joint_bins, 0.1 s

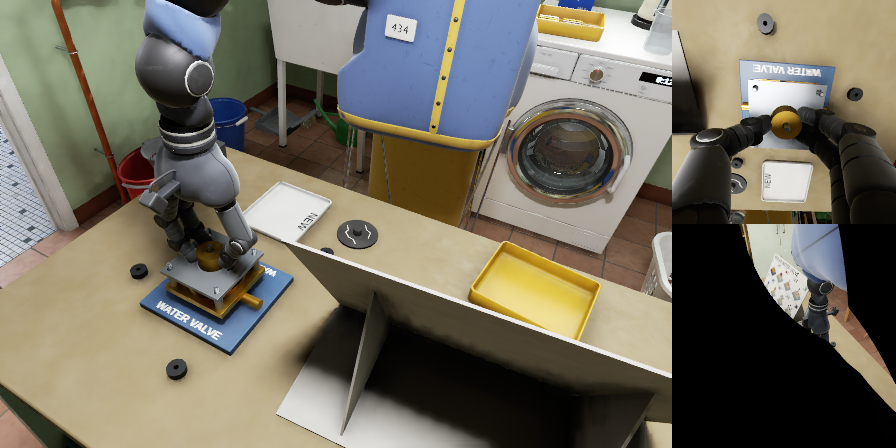R joints 125 30 -124 110 -67 23 -97, 724 -155 96, -1 -2 -100, -12 -99 2, 28, tips 0 -25 176, 15 26 178, -15 25 178. Torso joints 581. Camera 1090 161 552, -71 -25 -66, -36 93 3

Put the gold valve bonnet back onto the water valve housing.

129 128 128 128 128 129 128 22 128 128 128 128 128 128 128 128 128 128
